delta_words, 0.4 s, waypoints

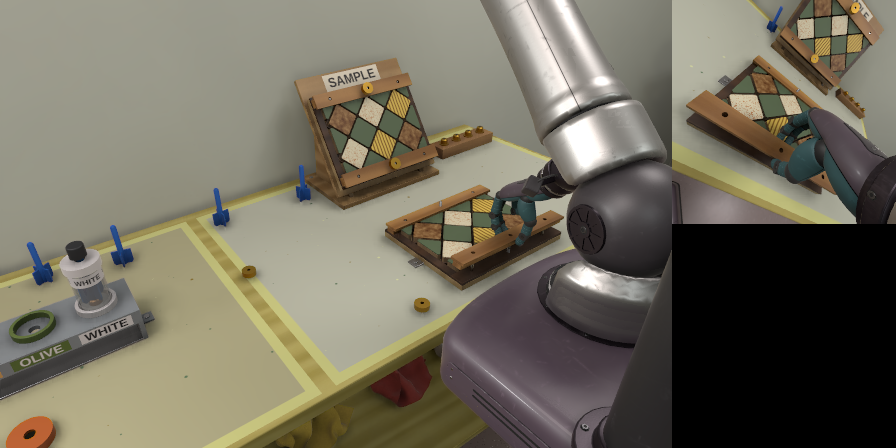R 314 551 813, 0 100 0, -54 0 84, 28, tips 15 24 124, 24 67 125, 6 67 125, -10 43 56, -22 42 51. Base. Camera 610, -2 53 84, 100 4 0

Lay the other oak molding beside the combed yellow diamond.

R down 15 close 15t501513497i500494499m500493498r500500500l500500500 B500500500
